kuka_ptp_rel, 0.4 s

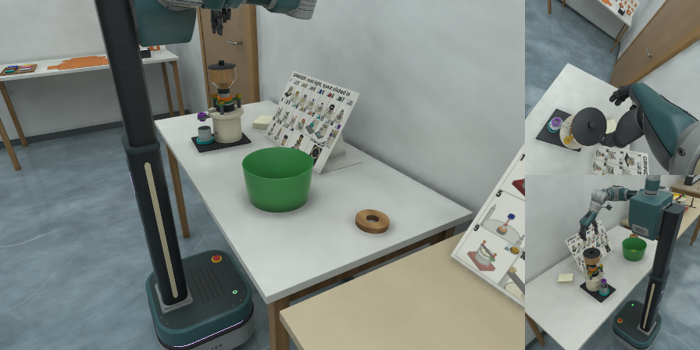R joints 81 -1 -76 115 70 -75 35, 282 251 1187, -6 -1 -100, 17 99 -2, 68, tips 15 5 125, 24 88 126, 6 88 126, -10 40 66, -22 39 59. Torso joints 844. Base. Camera -184 -1089 1333, 37 80 -48, 90 -44 -4

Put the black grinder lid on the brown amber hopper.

PTP_REL {A1 3.02, A2 5.01, A3 6.58, A4 10.08, A5 6.11, A6 -5.17, A7 5.07}
GRIP(70.0)
